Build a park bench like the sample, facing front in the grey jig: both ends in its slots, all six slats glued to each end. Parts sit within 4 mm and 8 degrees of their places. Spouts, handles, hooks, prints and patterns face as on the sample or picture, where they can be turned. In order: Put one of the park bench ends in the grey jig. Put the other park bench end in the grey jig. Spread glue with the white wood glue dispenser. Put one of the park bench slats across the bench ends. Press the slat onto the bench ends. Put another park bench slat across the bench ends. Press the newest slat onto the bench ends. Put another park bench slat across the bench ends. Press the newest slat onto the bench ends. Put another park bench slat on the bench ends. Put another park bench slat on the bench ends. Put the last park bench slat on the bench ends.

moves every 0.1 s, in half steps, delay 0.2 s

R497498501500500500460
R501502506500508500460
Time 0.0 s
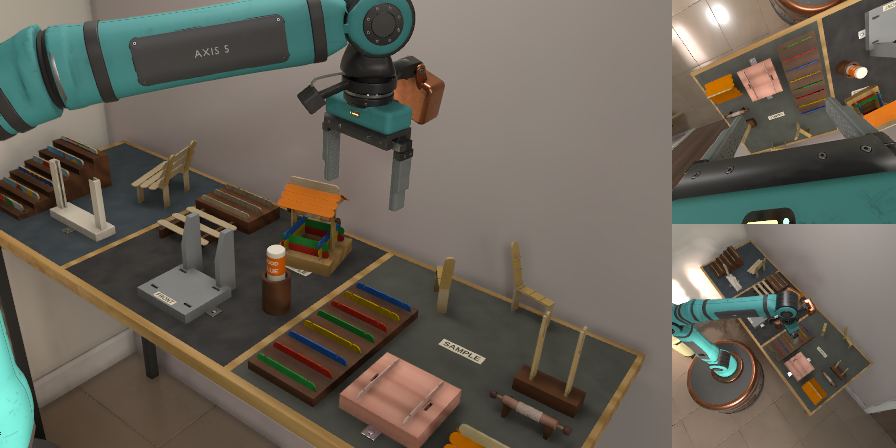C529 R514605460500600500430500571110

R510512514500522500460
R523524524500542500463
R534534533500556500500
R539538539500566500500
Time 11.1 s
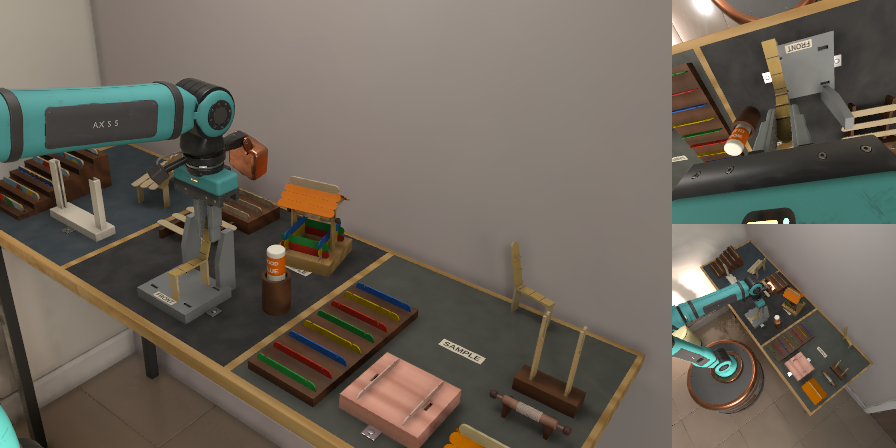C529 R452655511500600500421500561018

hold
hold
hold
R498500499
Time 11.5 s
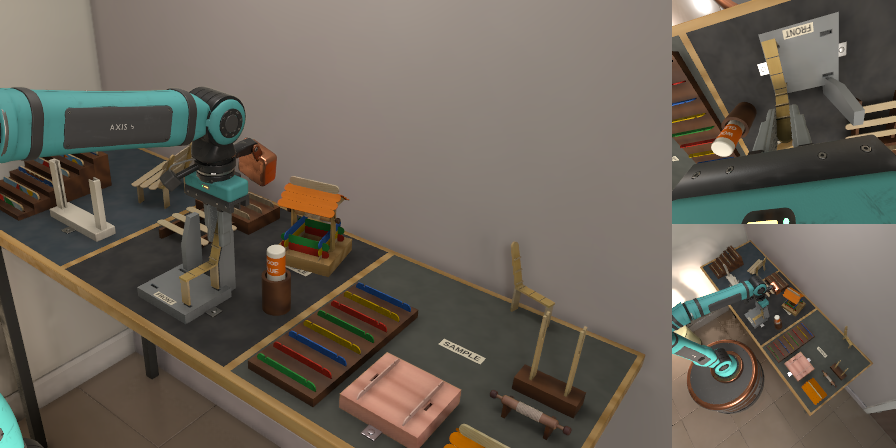C529 R455659515500600500421500561018

R498504499
R498506499
R500504500
R502502501
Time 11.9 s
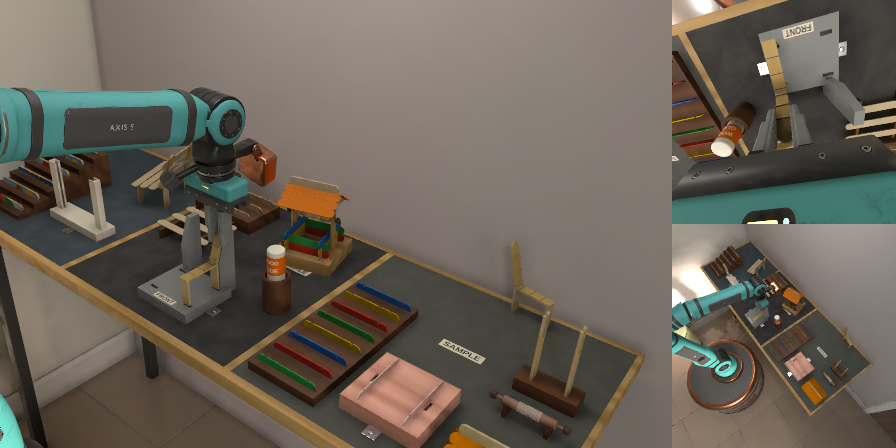C529 R455659515500600500421500561018

R502502504
R504502505
R500502500
R498506496
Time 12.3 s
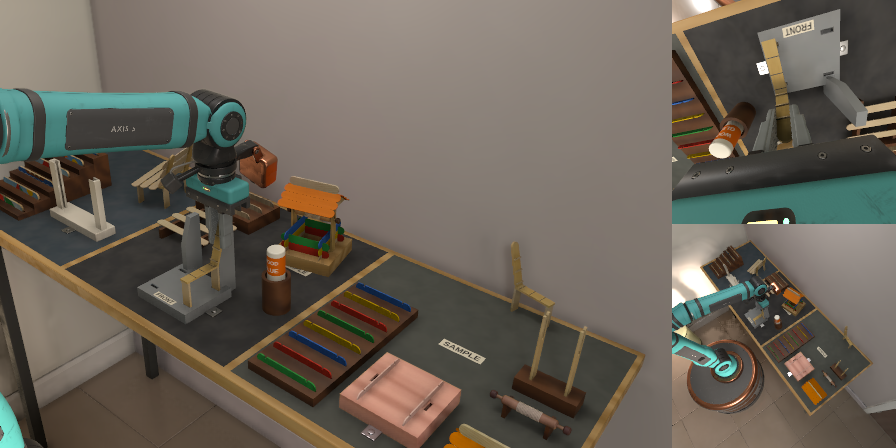C529 R455660515500600500421500561018

R496510495
R498514496
R499510497
hold
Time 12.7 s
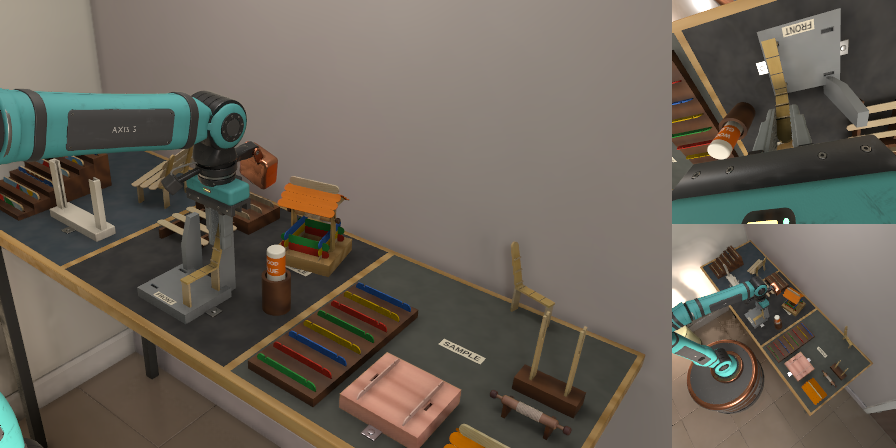C529 R455661515500600500421500561018

hold
R498500499500500500516
hold
hold
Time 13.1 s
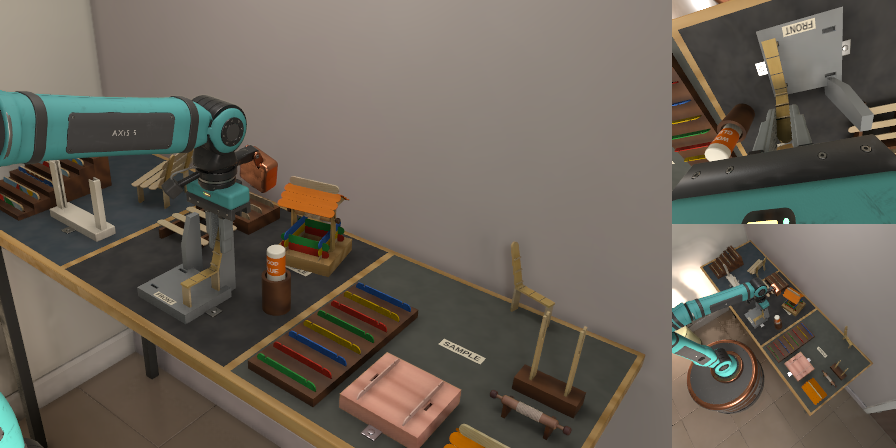C529 R455662515500600500421500561018

hold
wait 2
R498474499
R499448497
R499420497
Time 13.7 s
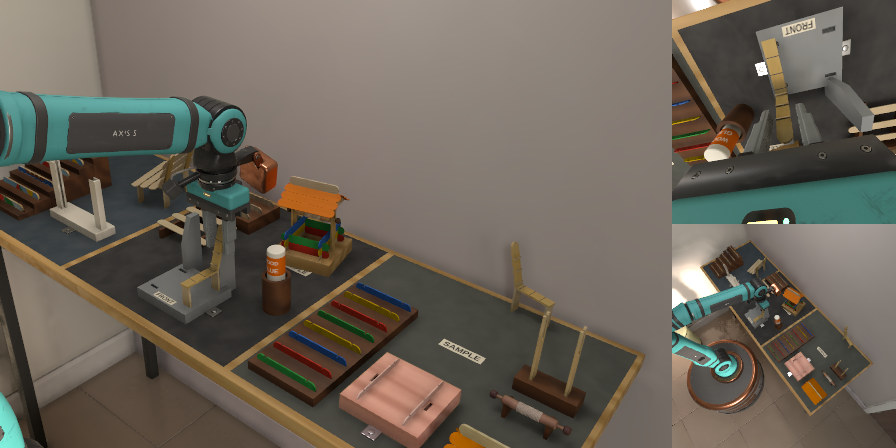C529 R455663515500600500421500561034

R507410497501500498500
R538420493504502493500
R572442487509504489492
R602476481511506486500
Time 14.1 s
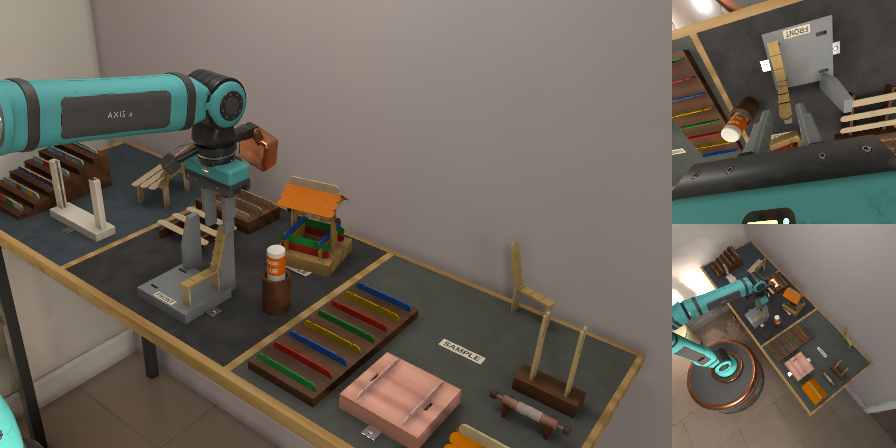C529 R456649515500600500421500561034

R613500479512506484500
R617516479513506482500
R620520479515504481500
R618522478516504482500
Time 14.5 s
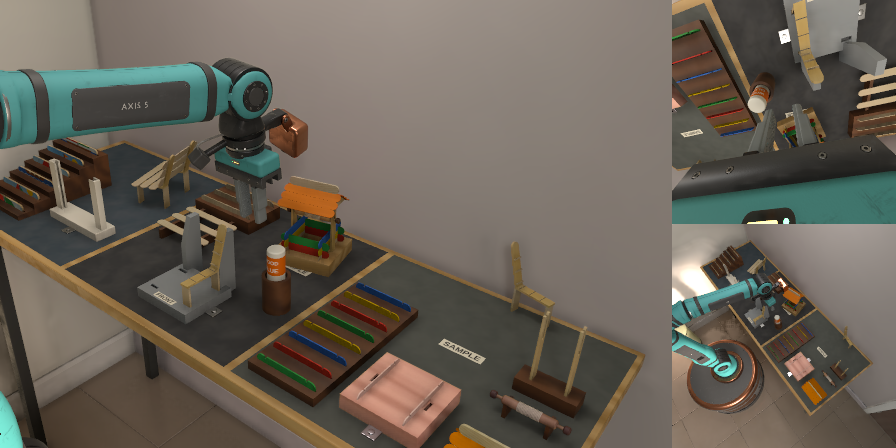C529 R473645512508599507423502564026

R620522479516506482500
R618522478516506482500
R619522480515506481500
R617522479515506481500
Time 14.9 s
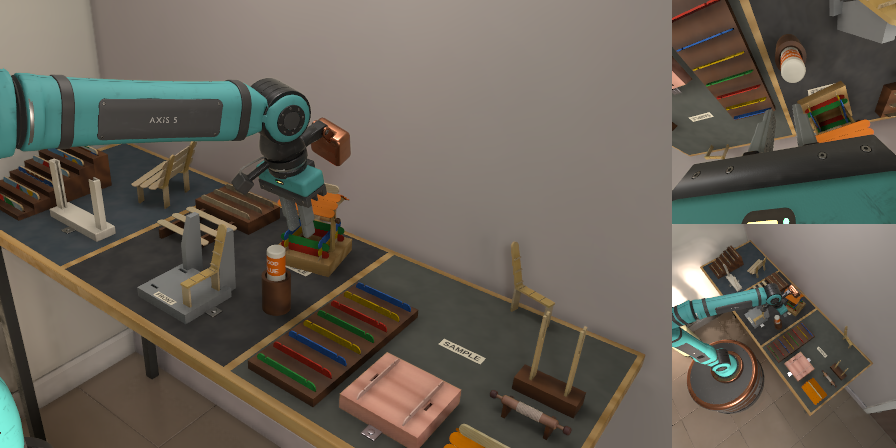C529 R495649509518597517425503566026

R617522479515506481500
R618520478516506482500
R618520478516504482500
R620520479516504482500
